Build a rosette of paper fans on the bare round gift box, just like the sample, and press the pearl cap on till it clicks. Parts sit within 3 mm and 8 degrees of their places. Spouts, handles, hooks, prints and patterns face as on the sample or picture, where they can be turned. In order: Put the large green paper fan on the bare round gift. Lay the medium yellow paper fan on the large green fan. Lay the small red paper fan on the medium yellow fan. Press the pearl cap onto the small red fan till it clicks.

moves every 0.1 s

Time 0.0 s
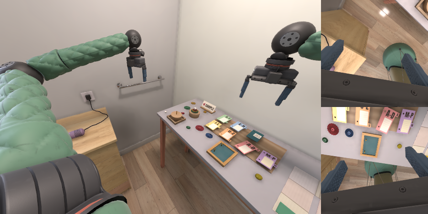C533 R604556349500600500582500443110e673516243 L464556418500600500582500443110e359532356

R500499498 L500498498
L506501500
L515506503e514494512
L528512506
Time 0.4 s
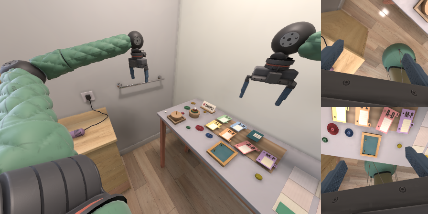C533 R604556349500600500582500443110e673516244 L468558420500600500582500443110e361531357

R501499499 L537517509
L545520511
L548522512
L550523512e544477526
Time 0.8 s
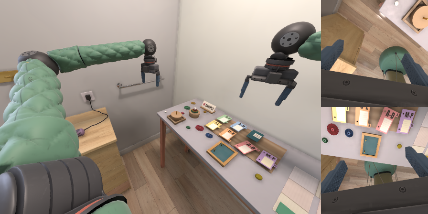C533 R604556349500600500582500443110e672516243 L486567425499600499582500443110e372523366

L550523513e546478525
L550523513e550482526
L550524513e551487526
L549523512e551490524
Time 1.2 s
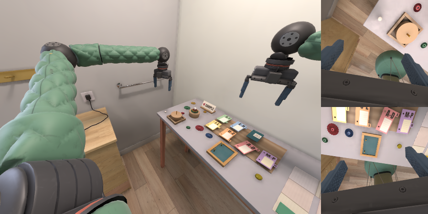C533 R604556349500600500582500443110e672516243 L506578431500600499582500443110e390516375

L549523512e554493524
L545521512e549504523
L540518510e544513522
L531514508
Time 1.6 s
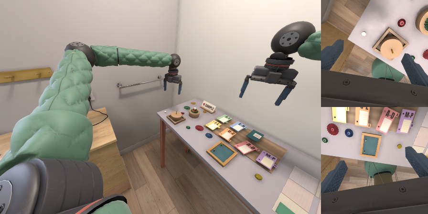C533 R603556349500600500582500443110e672516243 L524587436500600499582500443110e407516383

L524510505
L515504503
L506501500
hold
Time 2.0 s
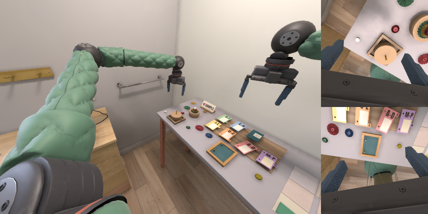C533 R603556349500600500582500443110e672516243 L529589437500600500582500443110e414517386

hold
hold
hold
L501497498
L501496497
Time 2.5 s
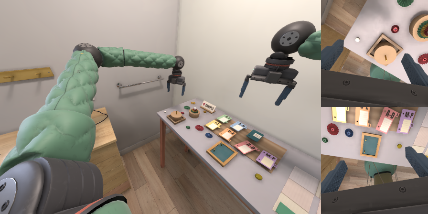C533 R603556349500600500582500443110e672516243 L529589437500600500582500443110e414517386

L500496497
hold
hold
hold
L509504502
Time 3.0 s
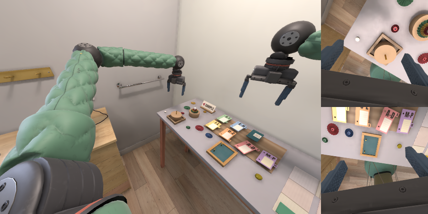C533 R603556349500600500582500443110e672516243 L529589437500600500582500443110e413517386

L519510507501500500484
L530518512
L537524515500500500461e550509514
L542528517e558512515
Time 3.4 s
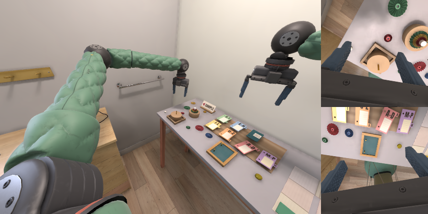C533 R603556349500600500582500443110e672516243 L540596442500600500582500443073e426519389

L544529519500500500491e560517514
L541533518e558521512
L536537515
L524540509
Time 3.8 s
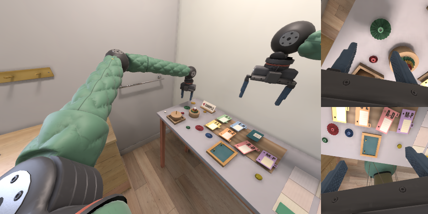C533 R603556349500600500582500443110e671516243 L554608449500600499582500443064e445525394

L512538504
L503531501e518522505
L501523500e516515503
L500511499e513510502
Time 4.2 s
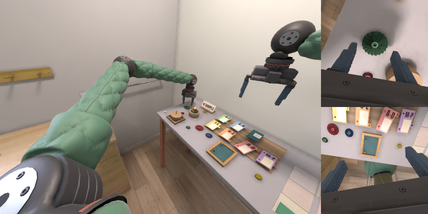C533 R603556348500600500582500443110e671516243 L559624451500600499582500443064e451532395

L500502498501500500500e511509502
hold
hold
L500504499
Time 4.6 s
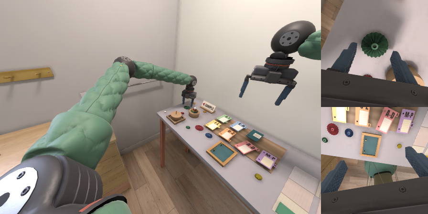C533 R603556348500600500582500443110e671516243 L559625451500600500582500443064e450532395

L500510499
L500513499
L500511499
L500508498
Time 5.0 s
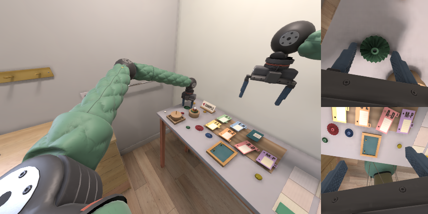C533 R603556349500600500582500443110e671516243 L559630451500600500582500443064e451535396

L500505498
L500502499
hold
hold
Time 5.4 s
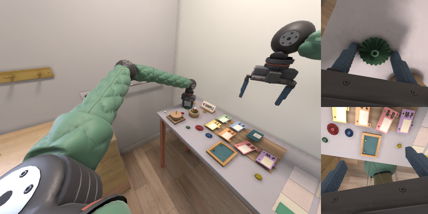C533 R603556348500600500582500443110e671516243 L559632451500600500582500443064e451536396

L500499499500500500497
hold
hold
L500499499500500500497
L500499499500500500497
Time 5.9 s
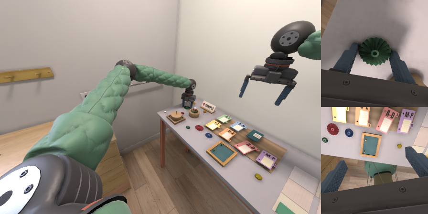C533 R603556349500600500582500443110e671516243 L559632451500600500582500443060e451536396

L500499499501500500497
L500499499501500500497
L500499499500500500497
hold
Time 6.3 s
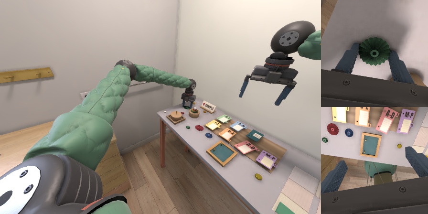C533 R603556349500600500582500443110e671516243 L559632451500600500582500443056e451536396

L500499499500500500497
hold
hold
L500492498e510500500
L500484498
